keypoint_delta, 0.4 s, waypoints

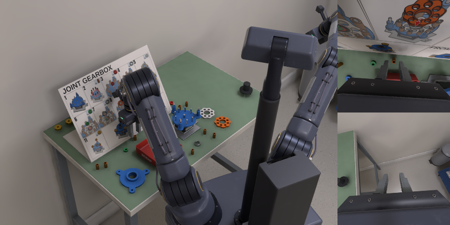R 597 1095 1724, -35 77 53, 83 0 55, 30. L -133 1237 1302, 0 100 0, 72 0 70, 27. Base. Camera 1282, 0 66 75, 100 0 0

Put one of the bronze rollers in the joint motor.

R500500500 L500524500499499502500499501 B500500500
